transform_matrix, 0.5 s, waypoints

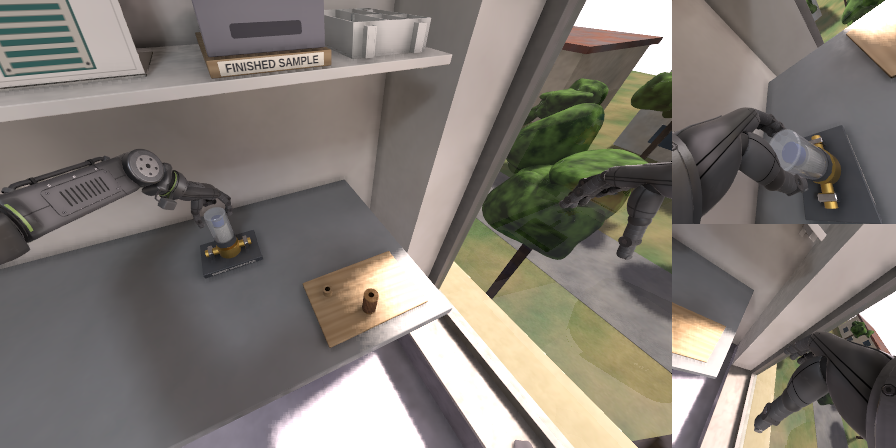R 372 -380 1164, 0 0 -100, 100 0 0, 81, tips 13 -10 103, 18 89 104, 3 90 105, -11 90 102, -24 88 86. L 642 275 968, -1 2 -100, -69 72 2, 60, tips 12 -3 105, 20 -76 105, 5 -76 105, -8 -34 52, -18 -33 46. Base. Camera 135 -5 1412, 72 -4 -69, -6 -100 0
right matrix: -0.001 1.000 -0.003 0.372 1.000 0.001 0.002 -0.380 0.002 -0.003 -1.000 1.164; gripper: 0.081; thumb: 0.013 -0.010 0.103; index: 0.018 0.089 0.104; middle: 0.003 0.090 0.105; ring: -0.011 0.090 0.102; little: -0.024 0.088 0.086
left matrix: -0.719 -0.695 -0.010 0.642 -0.695 0.719 0.020 0.275 -0.007 0.021 -1.000 0.968; gripper: 0.060; thumb: 0.012 -0.003 0.105; index: 0.020 -0.076 0.105; middle: 0.005 -0.076 0.105; ring: -0.008 -0.034 0.052; little: -0.018 -0.033 0.046
base: 0.000 0.000 0.000

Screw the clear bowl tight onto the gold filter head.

right matrix: -0.001 1.000 -0.002 0.372 1.000 0.001 0.002 -0.381 0.002 -0.002 -1.000 1.163
left matrix: 0.227 -0.974 -0.003 0.642 -0.974 -0.227 0.001 0.274 -0.002 0.002 -1.000 0.968; gripper: 0.061; middle: 0.006 -0.076 0.105; ring: -0.008 -0.034 0.055; little: -0.018 -0.033 0.049
